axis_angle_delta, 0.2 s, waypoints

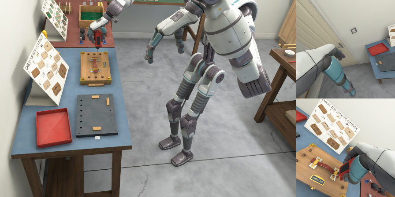R 559 -455 1007, -1 -4 -100, 95 -32 1, 35, tips 11 28 152, 30 80 154, 6 87 154. L 645 429 1415, 0 0 -100, -100 0 0, 119, tips 21 14 152, 30 -130 154, 6 -130 154. Base. Camera 1180 1109 1906, -45 -63 -64, -86 51 10

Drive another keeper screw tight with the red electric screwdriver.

right position: -0.1 -0.3 -0.8; rotation: 0.07 0.48 -0.87 1.2; gripper: 2.0; thumb: 2.0 4.0 -1.2; index: 0.0 -2.0 -0.7; middle: 0.0 -1.5 -0.5
left position: 0.1 -0.1 0.0; rotation: 0.70 0.71 0.02 0.1
base: 0.0 0.0 0.0
